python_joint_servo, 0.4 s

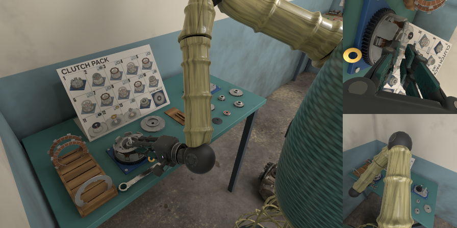R joints 114 -14 49 125 36 96 60, 581 194 78, 94 7 -32, 32 3 95, 13. Torso joints 638. Base. Camera 179 522 597, 51 -62 -60, -78 -63 -1
arm.servo_j([1.995, -0.241, 0.858, 2.175, 0.627, 1.682, 1.044])
arm.gripper.move(0.013)
torso.move(0.638)
base.move(0.000, 0.000, 0.000)

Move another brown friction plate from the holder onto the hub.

arm.servo_j([2.013, -0.196, 0.947, 2.169, 0.729, 1.602, 0.967])
